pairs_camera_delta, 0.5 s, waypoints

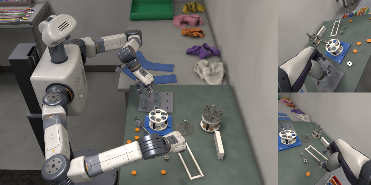R 128 215 1108, 5 53 85, 83 -49 25, 21, tips 15 22 125, 15 71 126, 7 44 74, -10 40 66, -22 39 59. L 30 5 1439, 5 77 64, -84 -31 43, 23, tips 15 -21 124, 15 -73 125, 7 -44 74, -10 -41 66, -21 -39 60. Camera 1069, -4 -76 -65

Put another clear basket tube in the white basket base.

R: position x=+0 y=+0 z=-1 grip=-1 thumb thumb_x=+0 thumb_y=+0 thumb_z=-1 index index_x=+0 index_y=+0 index_z=+0 middle middle_x=+0 middle_y=+0 middle_z=+0 ring ring_x=+0 ring_y=+0 ring_z=+0 little little_x=+1 little_y=-1 little_z=-1 | L: position x=-8 y=+5 z=+34 rotation rx=+0.5 ry=-0.1 rz=+0.2 grip=+1 thumb thumb_x=+0 thumb_y=+0 thumb_z=+0 index index_x=+0 index_y=+0 index_z=+0 middle middle_x=+0 middle_y=+0 middle_z=+0 little little_x=+0 little_y=+0 little_z=+0
